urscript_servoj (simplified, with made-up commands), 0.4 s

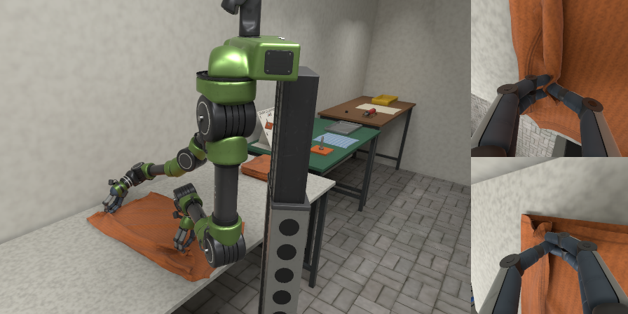R joints 28 25 47 75 -74 59, 658 -341 834, 47 28 -84, -37 -80 -48, 0, tips 0 -1 140, 12 1 142, -12 6 144. L joints -62 -7 103 16 -85 118, 254 -70 843, 23 27 -94, -51 -78 -35, 0, tips 0 5 140, 12 -7 144, -12 -8 143. Torso joints 715. Base. Camera 36 1041 1670, 2 -93 -36, -100 -4 3
right: servoj([0.4934, 0.4341, 0.8138, 1.3007, -1.2868, 1.0270])
right: rq_move(255)
right: set_thumb([0.000, -0.001, 0.140])
right: set_index([0.012, 0.001, 0.142])
right: set_middle([-0.012, 0.006, 0.144])
left: servoj([-1.0816, -0.1259, 1.7989, 0.2800, -1.4786, 2.0541])
left: rq_move(255)
left: set_thumb([0.000, 0.005, 0.140])
left: set_index([0.012, -0.007, 0.144])
left: set_middle([-0.012, -0.008, 0.143])
set_torso([0.715])
set_base([0.000, 0.000, 0.0000])

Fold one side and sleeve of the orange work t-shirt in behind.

right: servoj([0.5117, 0.4449, 0.7900, 1.3090, -1.3055, 1.0151])
right: set_thumb([0.000, 0.019, 0.127])
right: set_index([0.012, -0.014, 0.133])
right: set_middle([-0.012, -0.013, 0.134])
left: servoj([-1.0942, -0.1101, 1.7787, 0.2740, -1.4909, 2.0601])
left: set_thumb([0.000, -0.015, 0.128])
left: set_index([0.012, 0.011, 0.135])
left: set_middle([-0.012, 0.009, 0.135])
set_base([0.000, 0.000, 0.0003])
